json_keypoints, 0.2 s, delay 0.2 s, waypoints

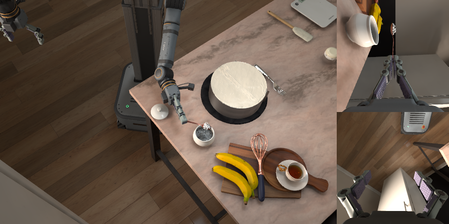R 403 -338 302, 0 0 -100, 0 100 0, 106. L 559 282 114, 88 47 2, -1 -3 100, 1. Camera 1133 314 1245, -47 -7 -88, -14 99 -1
{"right": {"points": [402.7, -337.7, 421.7, 402.5, -400.5, 301.7, 402.5, -274.6, 301.8]}, "left": {"points": [452.9, 226.2, 111.6, 558.9, 281.8, 124.1, 559.1, 282.4, 103.3]}}

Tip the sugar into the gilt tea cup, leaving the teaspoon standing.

{"right": {"points": [402.8, -336.9, 421.7, 402.7, -399.9, 301.7, 402.7, -273.9, 301.7]}, "left": {"points": [456.4, 236.8, 121.7, 562.5, 292.5, 133.7, 562.6, 293.0, 113.7]}}
